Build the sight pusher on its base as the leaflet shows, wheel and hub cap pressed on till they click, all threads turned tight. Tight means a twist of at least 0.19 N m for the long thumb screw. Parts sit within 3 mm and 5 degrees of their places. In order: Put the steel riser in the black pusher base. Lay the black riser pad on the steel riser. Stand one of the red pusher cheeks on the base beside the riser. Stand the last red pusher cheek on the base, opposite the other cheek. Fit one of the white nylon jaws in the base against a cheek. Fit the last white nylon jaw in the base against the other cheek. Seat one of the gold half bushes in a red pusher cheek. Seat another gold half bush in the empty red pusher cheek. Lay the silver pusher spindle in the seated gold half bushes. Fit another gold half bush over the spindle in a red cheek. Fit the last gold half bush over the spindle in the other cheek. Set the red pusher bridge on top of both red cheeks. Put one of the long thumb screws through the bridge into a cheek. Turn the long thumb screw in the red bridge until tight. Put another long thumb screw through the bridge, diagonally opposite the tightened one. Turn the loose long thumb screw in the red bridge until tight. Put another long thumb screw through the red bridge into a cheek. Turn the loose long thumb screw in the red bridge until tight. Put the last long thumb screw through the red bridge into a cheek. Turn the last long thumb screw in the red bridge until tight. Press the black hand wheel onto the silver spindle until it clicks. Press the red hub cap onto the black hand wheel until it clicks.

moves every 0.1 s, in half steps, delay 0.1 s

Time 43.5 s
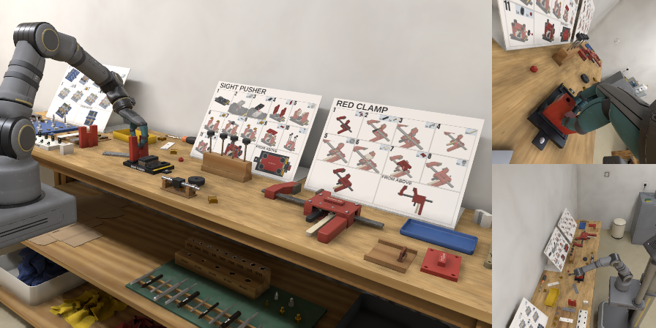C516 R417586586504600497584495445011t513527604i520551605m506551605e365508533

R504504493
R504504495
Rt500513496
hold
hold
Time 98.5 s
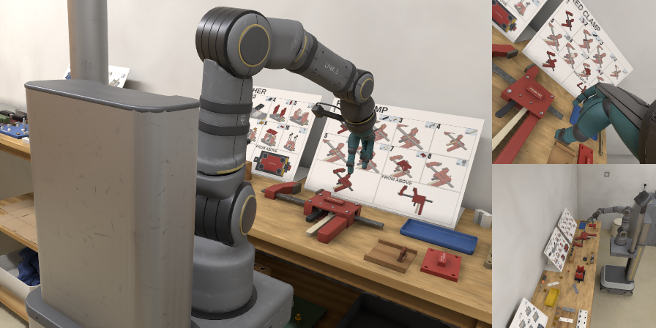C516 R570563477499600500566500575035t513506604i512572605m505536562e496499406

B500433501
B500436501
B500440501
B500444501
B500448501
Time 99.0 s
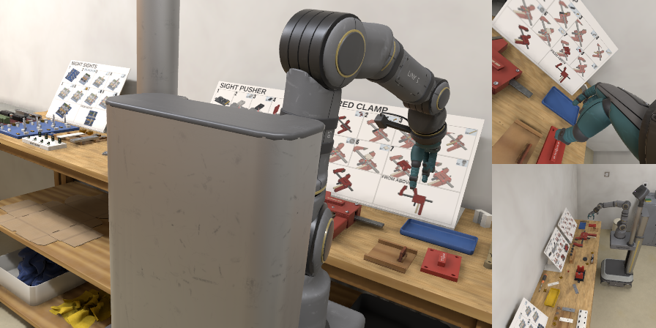C516 R598563460499600500566500575035t513506604i512572605m505536562e524499388

B500452501
B500457501
B500462500
B500467500
B500472500
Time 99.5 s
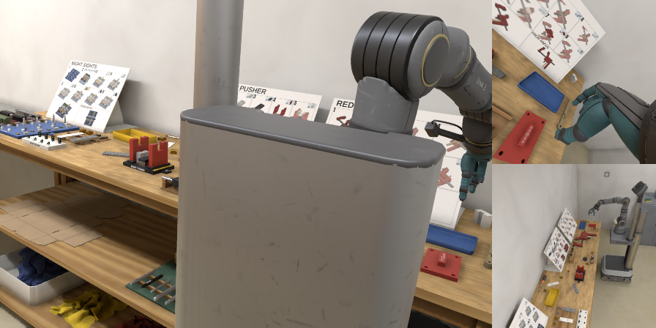C516 R616563448499600500566500575035t513506604i512572605m505536562e544499376

B500478501
B500484501
B500490500
B500495500
hold
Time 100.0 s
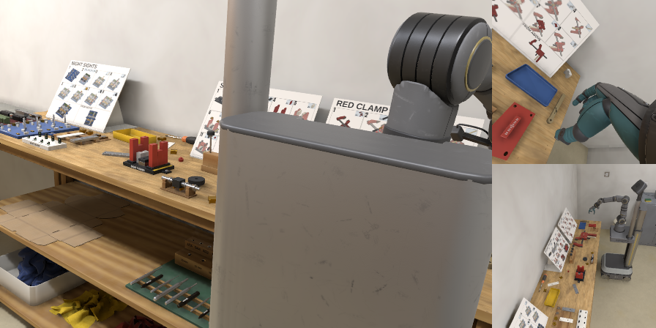C516 R624563443499600500566500575035t513506604i512572605m505536562e553499370

hold
hold
hold
R509504511503504503500t499502500i500498500
R518510524507508506500t499506500i500495500
R538522549511514512500t500506500i500495500
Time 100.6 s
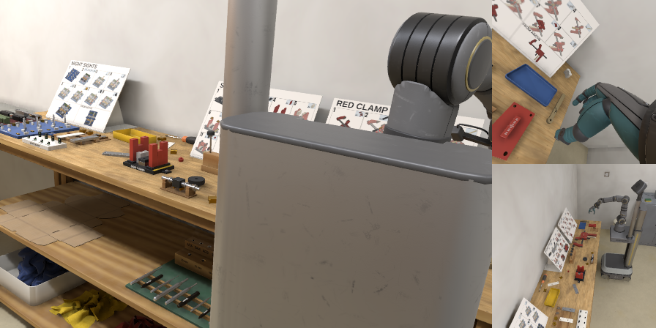C516 R624563444498600501567500574034t513507604i512571605m505536562e554499372

R555530568518520518500t500505500i500495500
R566540586523526521500t500504500i500495500
R572542594527530522500t500504500
R574544597529532521500i500496500
R576544597532532520500t500501500i500499500
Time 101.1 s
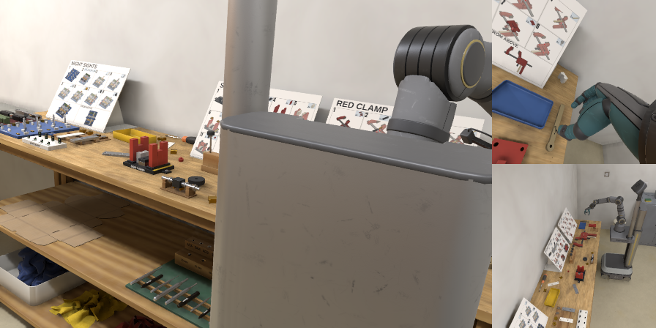C516 R635570459487598514577501564024t513514604i512564605m505536562e562502389

R576546597534532518500t500502500i500497500
R573546599534530518500t500501500i500501500
R573546599535532517500
R572546596535530515500i500501500
R565546590534530512500
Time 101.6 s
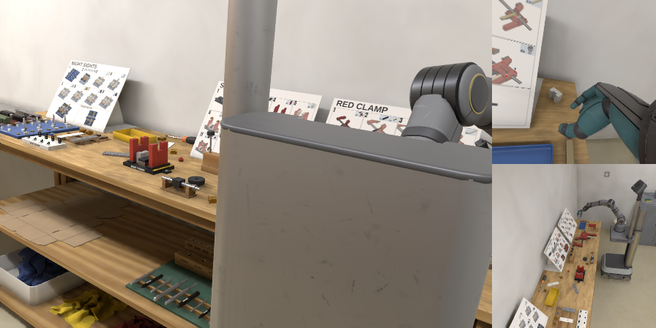C516 R651579482479589541590501544021t513516604i513563605m505536562e576514408

R558546580531526509500
R542538556523520507500t500499500
R527528535516512503500
R513514514508506500500
R505506506
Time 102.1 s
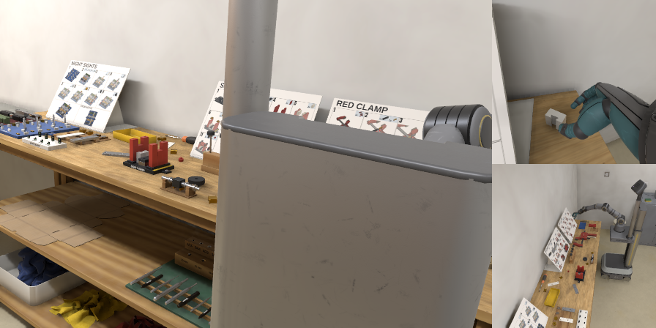C516 R662588498482577561596501528022t513516604i513563605m505536562e587529416

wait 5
R500498500
hold
hold
R500498500
hold
hold
R499504504
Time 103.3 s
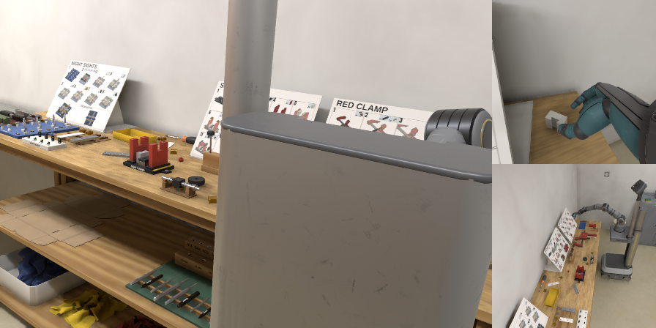C516 R663589499483577562596500527022t513515604i513563605m505536562e587529416

R498510508
R495520517
R496526522
R495530524
R494528521
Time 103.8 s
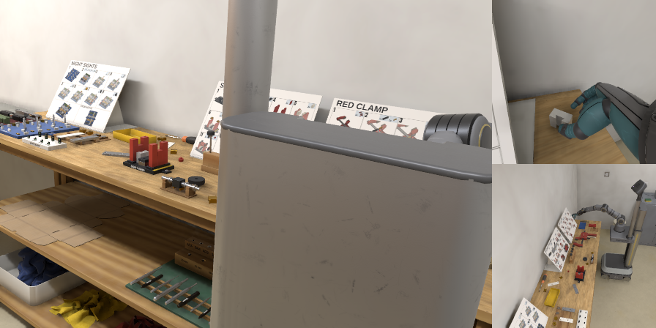C516 R662593502483577562596500527022t513515604i513563605m505536562e587532418

R495522517
R497514512
R498506506
R499502502
hold
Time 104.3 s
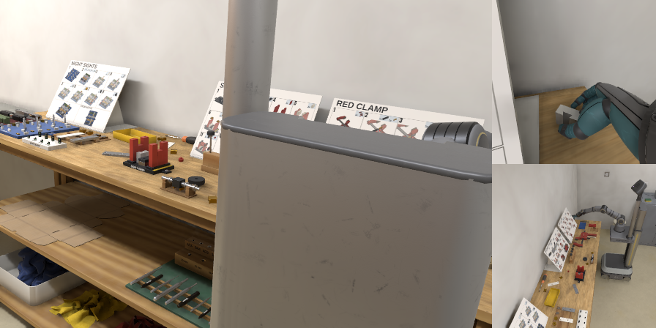C516 R661597505483577562596500527022t513515604i513563605m505536562e588535420

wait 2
Rt500503500i500497500
Rt500505500i500495500
Ri500495500
Rt500504500i500495500
Rt500504500i500495500
Rt500504500i500495500
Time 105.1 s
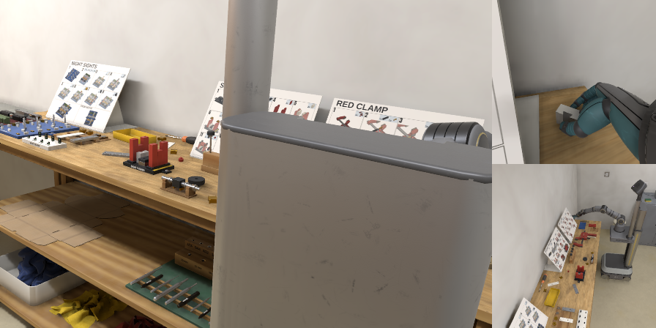C516 R661597505483577562596500527015t513520604i513558605m505536562e588535420

Rt500504500i500495500
Rt500504500i500494500
Rt500504500i501494500
Rt500504500i501494500
Rt500502499i500497499
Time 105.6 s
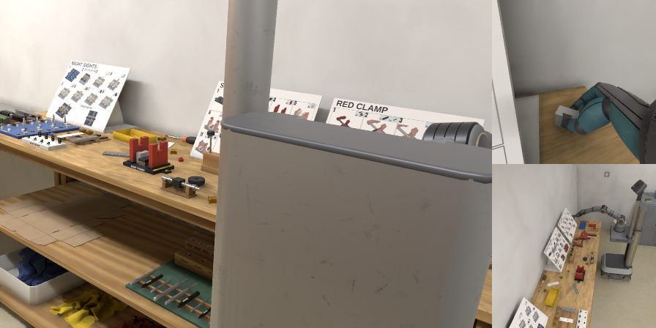C516 R661597505483577562596500527006t513525605i513551606m505536562e588535420

Rt501506498i501493497m500500499
Rt501511496i502489495m500500497
Rt501512496i502488495
R500498500i502489496m500500497
R500492500m500500497
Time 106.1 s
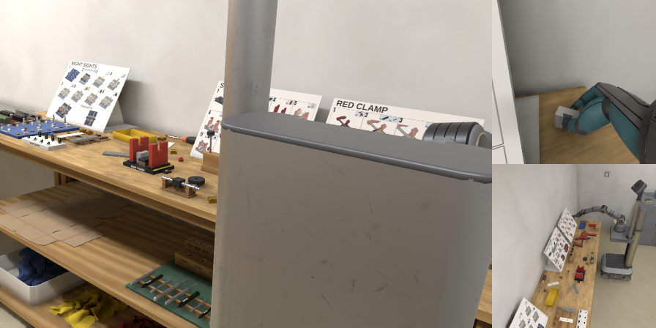C516 R661597505483577562596500527003t513527604i514549605m505536560e588535420

R501484498
R500472487m500500497
R497464476
R495458459
R494460448t502510498m500500498
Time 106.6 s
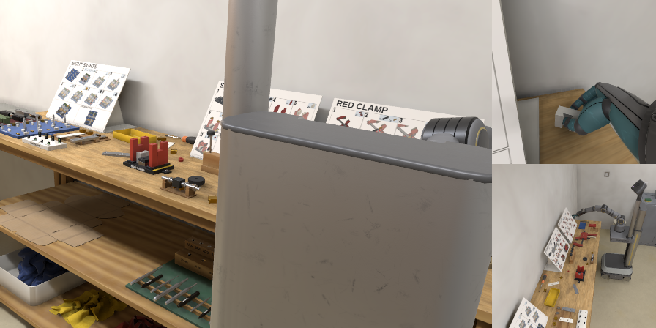C516 R661593503483577562596500527003t513527603i514549605m505537556e587532418

R494470450
R495480461
R498490479m500501499
hold
hold
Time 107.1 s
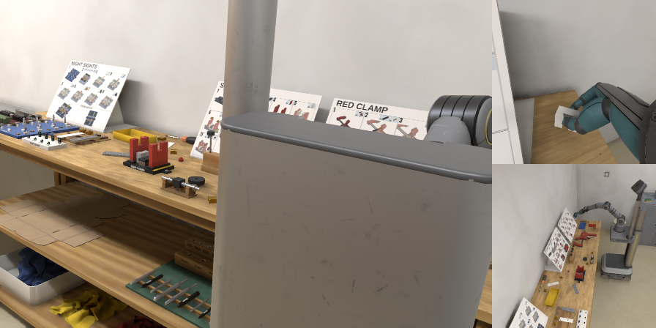C516 R660587494483576562596500527003t513528604i514549605m505537554e585523412

hold
hold
R494496492500498500500
R484492483500492500500
R466482467500482500500e491466468
R447476453500472500500
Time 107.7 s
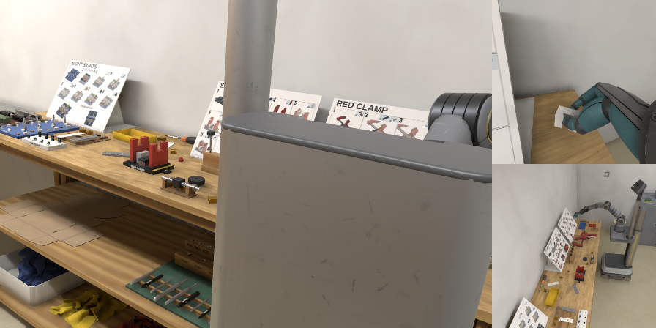C516 R659586493482577562596500528003t513528604i514549605m505538553e585522410

R432468440500464500500t503509497m500500499
R424466434500460500500
R420464431499456502500
R419464428499456502500
R419464428499456502500
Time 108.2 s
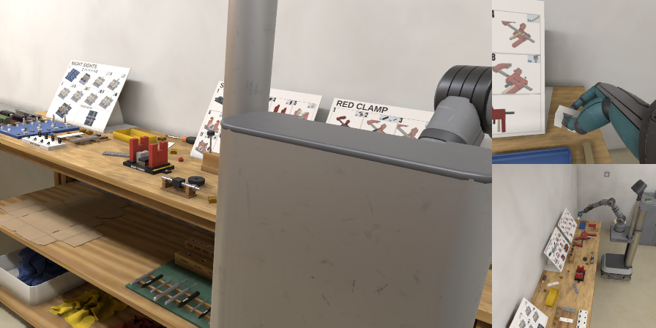C516 R644580480467577555586499552003t514528604i514549605m505538552e581511399

R419464428499456502500
R418464430499454502500
R418464430498454501500
R419464428498456501500
R418464430498456501500
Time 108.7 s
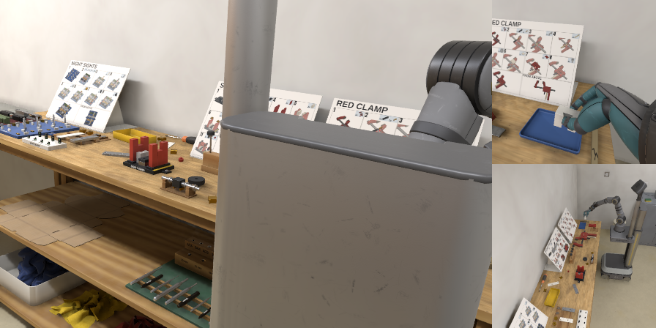C516 R625572464451577542564499577003t514528604i514549605m505538552e572504388

R424468434499458502500
R432470440499462502500
R448478456499470502500
R465484469499480502500
R484492485
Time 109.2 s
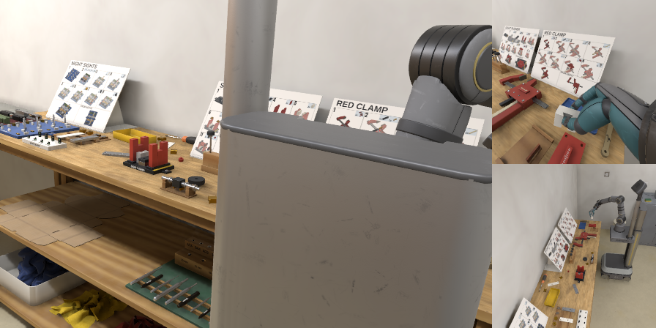C516 R608565450441577526539499592003t514528604i514549605m505538552e563501381

hold
hold
hold
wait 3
R502502501
hold
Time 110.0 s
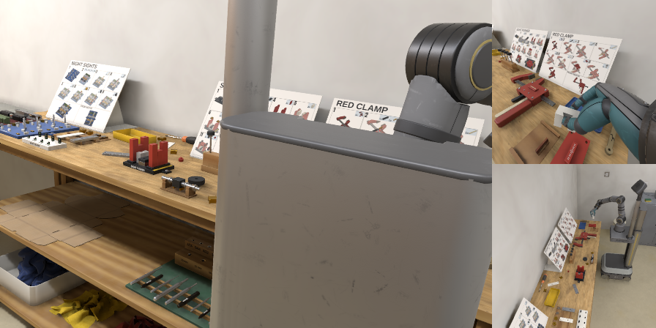C516 R606564448440576523535500594003t514528604i514549605m505538552e562500381

hold
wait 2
B500502500
B500506500
B500512500
B500517500
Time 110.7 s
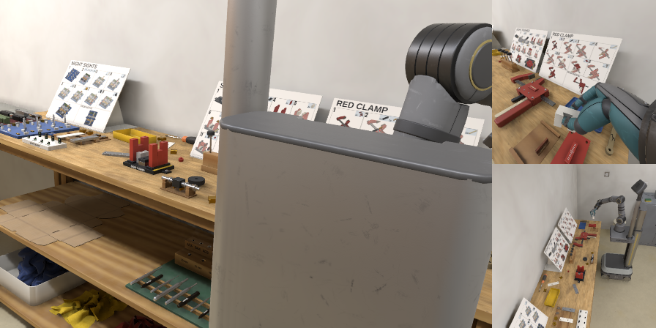C516 R606564449440576523535500594003t514528604i514549605m505538552e562500381

B500522500
B500526500
B500531500
B500536500
B500541499
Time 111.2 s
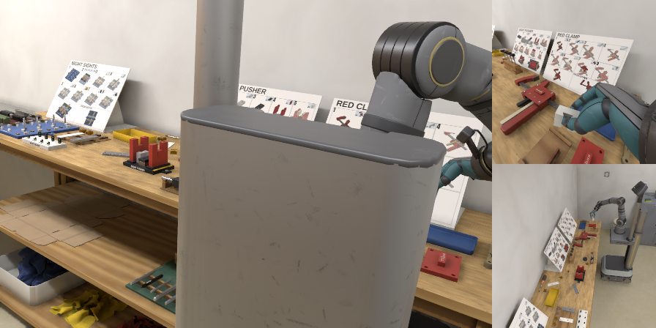C516 R596564455440576523535500594003t514528604i514549605m505538552e552500387

B500545499
B500549500
B500553500
B500556500
B500560500
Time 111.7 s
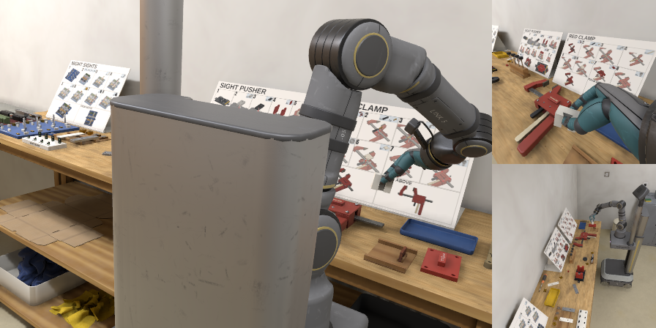C516 R576564467440576523535500594003t514528604i514549605m505538552e532500400

B500563500
B500567499
B500569499
B500572499
B500574500
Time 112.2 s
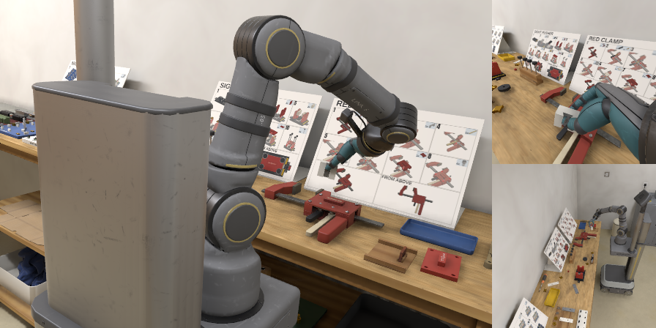C516 R546564486440576523536500593003t514528604i514549605m505538552e499500421

B500576500
B500578500
B500579499
B500580499
B500581499
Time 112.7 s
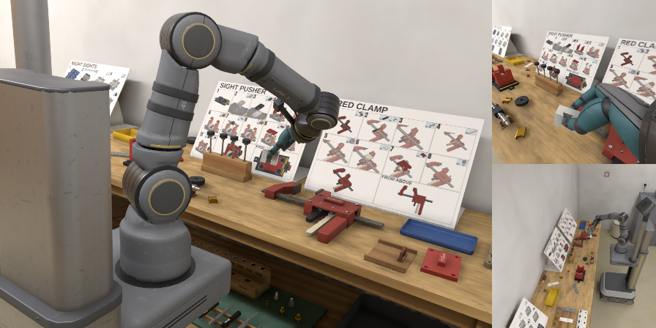C516 R517564505440576523536500593003t514528604i514549605m505538552e473500438

B500581500
B499581500
B499581500
B500581499
B500580499
